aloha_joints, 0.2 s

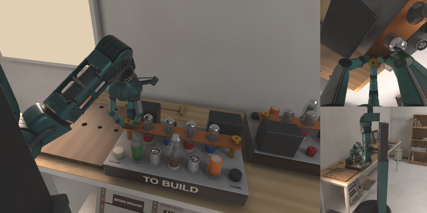R joints 61 -8 133 27 -94 145, 256 -216 139, 0 0 -100, -96 29 0, 21, tips 0 -19 153, 16 9 153, -16 9 153. Torso joints 756. Base. Camera -251 -203 497, 83 -19 -52, -21 -98 2
[1.069, -0.135, 2.322, 0.469, -1.634, 2.530, 0.14, 0.000, -0.019, 0.153, 0.016, 0.009, 0.153, -0.016, 0.009, 0.153, 0.756, 0.000, 0.000, 0.000]

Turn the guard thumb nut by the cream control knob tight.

[1.068, -0.136, 2.321, 0.469, -1.633, 2.530, 0.02, 0.000, 0.005, 0.140, -0.011, -0.007, 0.134, 0.012, -0.007, 0.133, 0.756, 0.000, 0.000, 0.000]
